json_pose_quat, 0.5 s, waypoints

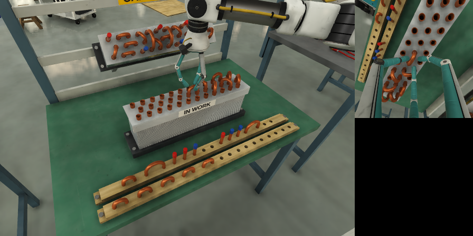R 603 -210 183, 0 0 -100, 100 -1 0, 27, tips 0 -22 200, 16 10 200, -16 10 199. Base. Camera 85 134 620, 62 -34 -70, -46 -89 2
{"arm": {"position": [0.603, -0.210, 0.183], "rotation": [0.001, -0.709, -0.705, 0.000], "gripper": 0.027, "thumb": [0.000, -0.022, 0.200], "index": [0.016, 0.010, 0.200], "middle": [-0.016, 0.010, 0.199]}, "base": [0.000, 0.000, 0.000]}

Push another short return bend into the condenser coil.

{"arm": {"position": [0.570, -0.202, 0.211], "gripper": 0.038, "thumb": [0.000, -0.025, 0.200], "index": [0.022, 0.013, 0.200], "middle": [-0.022, 0.013, 0.199]}}
